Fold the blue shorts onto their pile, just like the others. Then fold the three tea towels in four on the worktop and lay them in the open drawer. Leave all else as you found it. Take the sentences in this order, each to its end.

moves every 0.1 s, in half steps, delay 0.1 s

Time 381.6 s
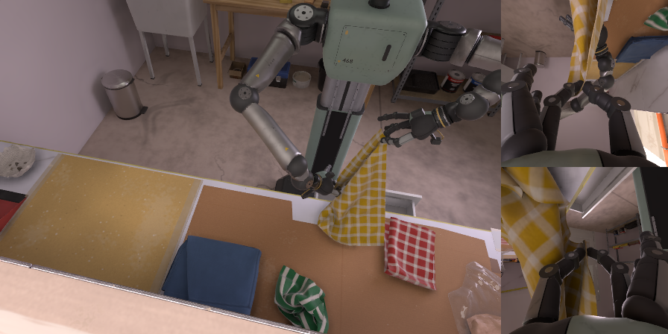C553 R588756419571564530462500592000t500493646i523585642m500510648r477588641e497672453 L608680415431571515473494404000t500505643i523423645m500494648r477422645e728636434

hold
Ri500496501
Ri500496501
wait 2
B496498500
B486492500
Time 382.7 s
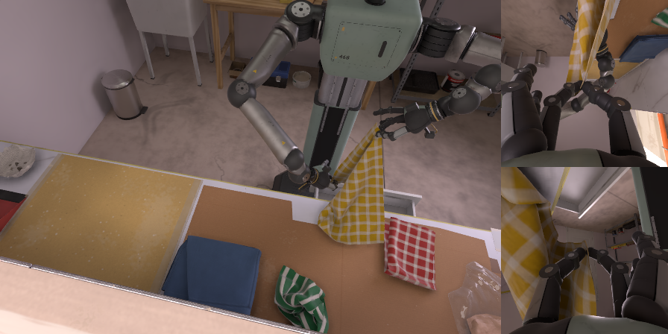C553 R585756429570564530461499592000t500493646i523577645m500510648r477586642e493672464 L605681425431570515473494404000t500505643i523423645m500494648r477422645e725636446

B487492500
hold
hold
hold
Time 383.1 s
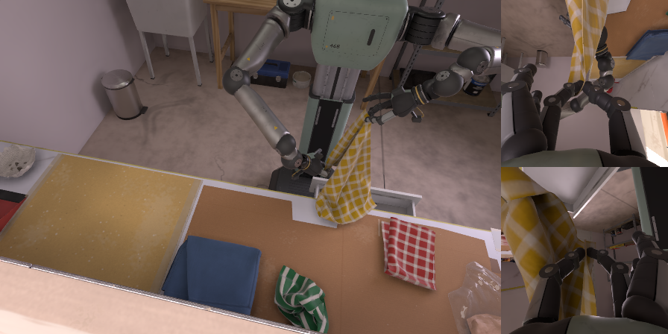C553 R581755440571564529462500592000t500493646i523577645m500510648r477586642e491673472 L601680436431571514473493404000t500505643i523423645m500494648r477422645e721636454

hold
hold
hold
hold
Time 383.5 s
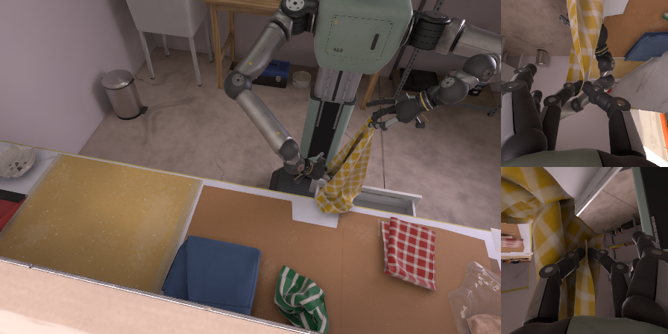C553 R582756437570564530461500592000t500493646i523577645m500510648r477586642e491672471 L602680433431571515473494404000t500505643i523423645m500494648r477422645e722636453

hold
hold
hold
hold
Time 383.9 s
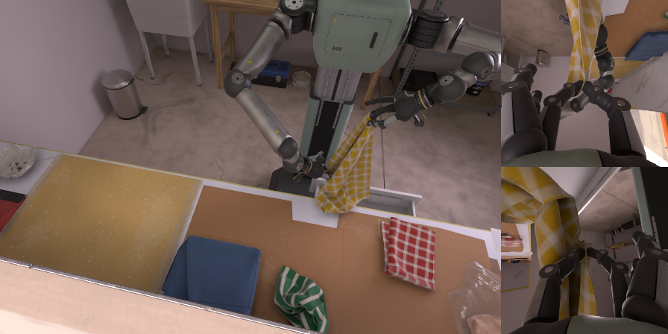C553 R582756438571564530461500592000t500493646i523577645m500510648r477586642e491672472 L602680434431571515473494404000t500505643i523423645m500494648r477422645e722636453

hold
hold
hold
hold
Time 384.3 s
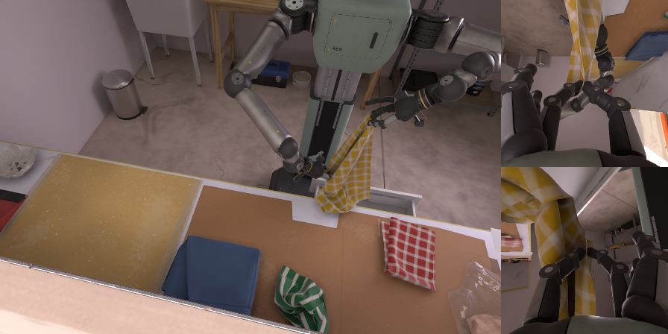C553 R582756438570564530461500592000t500493646i523577645m500510648r477586642e491672472 L602680434431571515473494404000t500505643i523423645m500494648r477422645e722636453

hold
R495494504498502501500 L501496502
R491488505497504503500 L501494504
R485484506497504503500 L501492502498498501500
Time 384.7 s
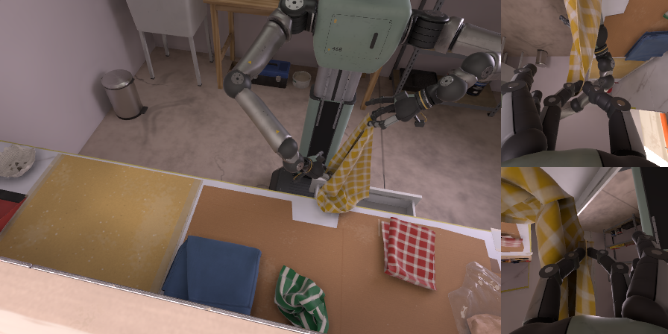C553 R581755438570565528462500593000t500493646i523577645m500510648r477586642e489672473 L602680433431571515473494404000t500505643i523423645m500494648r477422645e722636453

R483482505497506505500 L502492499
R478480504495508506500 L504490499498498499500
R476474503493508506500 L506488498
R472470504494510508500 L505486496498496499500
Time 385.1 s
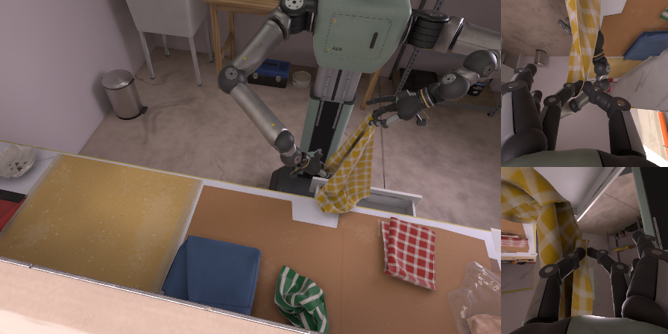C553 R577751438569569523467502594000t500493646i523577645m500510648r477586642e483669477 L603678433431571513475492404000t500505643i523423645m500494648r477422645e723636454

R469468507495512510500 L505486496
R467464508493512510500 L507484496498496501500
R464460506491514511500 L509484495498496501500
R464458506491514511500 L509482495496496499500
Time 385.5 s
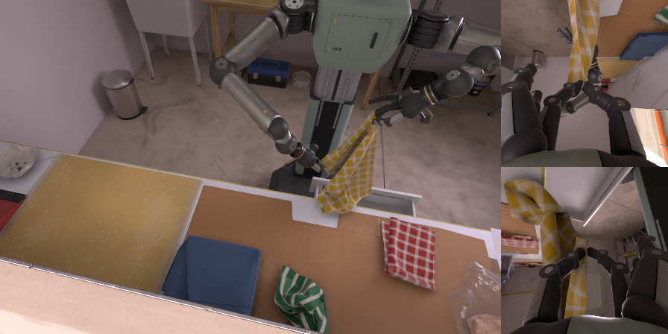C553 R570744439565575513476505597000t500493646i523577645m500510648r477586642e474664484 L604675431430571510478491403000t500505643i523423645m500494648r477422645e724635456

R462456507491514511500 L508482493496496499500
R464452504491516513500 L508482493498494499500
R464454504491516513500 L509482495498494499500
R468452505489516514500 L507482496496496499500
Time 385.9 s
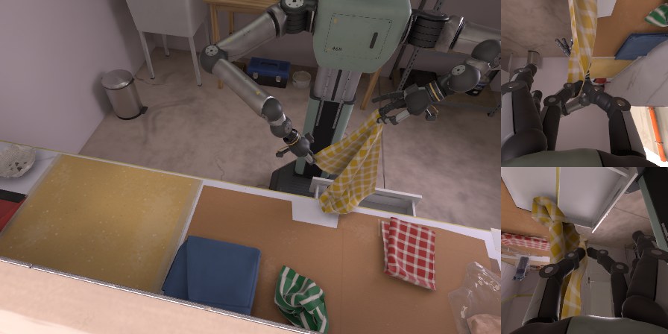C553 R562734439559581500487510599000t500493646i523577645m500510648r477586642e467657492 L606672429431572505481489402000t500505643i523423645m500494648r477422645e725634457

R471454507489516514500 L507484496496496499500
R472452504491516513500 L509484495496496499500
R474452503491516511500 L509482495498496501500
R476452505491516513500 L509482495498494501500
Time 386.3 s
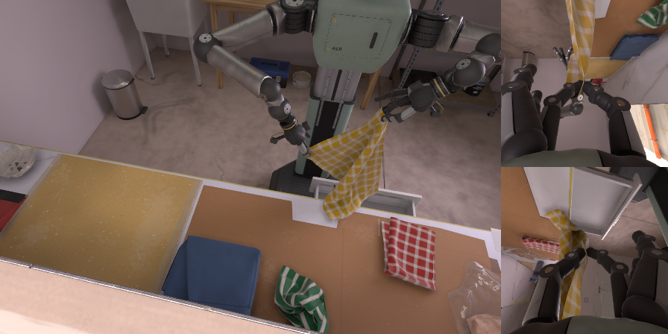C553 R556726440551585488496516599000t500493646i523577645m500510648r477586642e464653497 L608669428431572501484486402000t500505643i523423645m500494648r477422645e725633458

R478452504491516513500 L507484496496494499500
R480452504491514513500e497466503 L507484496496496499500
R484452501489514514500 L507484496498496499500
R485452500489516514500 L506484498498494499500
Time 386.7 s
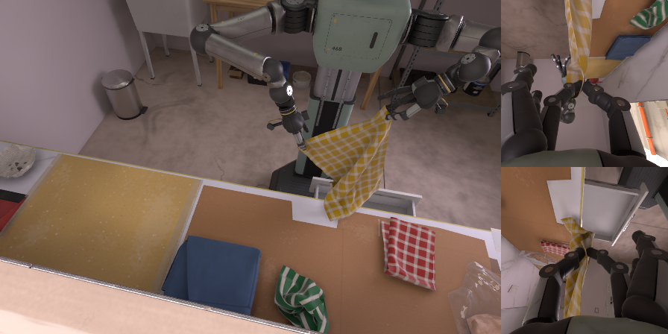C553 R550714440539589475507524597000t500493646i523577645m500510648r477586642e462644500 L610665426431572497488484402000t500504643i523423645m500494648r477422645e726631460

R490452501491516511500 L506486498496494499500
R492450502492512509500 L508486498496496499500
R492450502494508508500 L508486498498496499500
R492450500493506506500 L506484498498496499500
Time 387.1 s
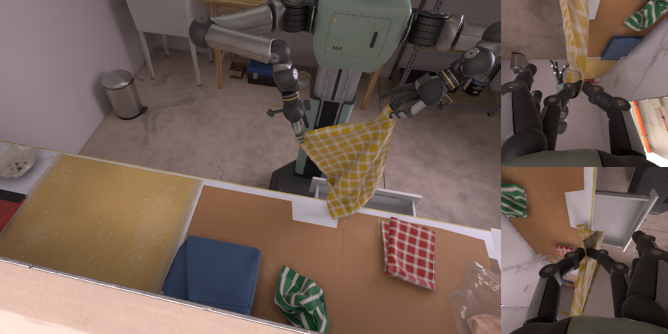C553 R547703439529589465515532594000t500493646i523577645m500510648r477586642e463638499 L612662425432573493491482402000t500504643i523423645m500494648r477422645e727630461

R494450500493506506500 L504484499496498499500
R494450500493506506500e504454499 L506486498495496497500
R494450500493506504500e507448504 L506486498
R494448502493508504500e506448507 L506486498498496499500
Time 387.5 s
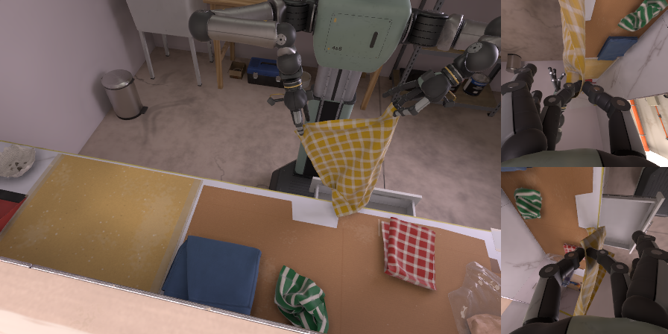C553 R546694439524589460517536591000t500493646i523577645m500510648r477586642e463632498 L613660424433573489493479402000t500504643i523423645m500494648r477422645e727630461

R494446502493508504500e509444508 L506486498495496497500
R494448500493506506500e510444507 L506486498495496497500
R496448499493506506500e512446507 L504486499496496499500
R496448501493506506500e513448509 L504486499496496499500
